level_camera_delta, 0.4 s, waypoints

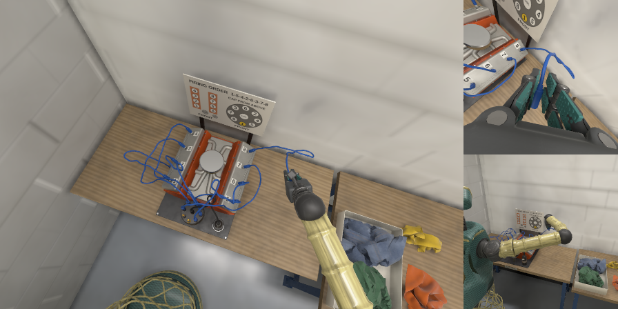R 285 850 282, 3 74 67, 97 -17 15, 15. Base. Camera 1303, 6 91 40, 100 -6 0

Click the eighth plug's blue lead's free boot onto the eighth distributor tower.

R501503504500500500485 B494500497
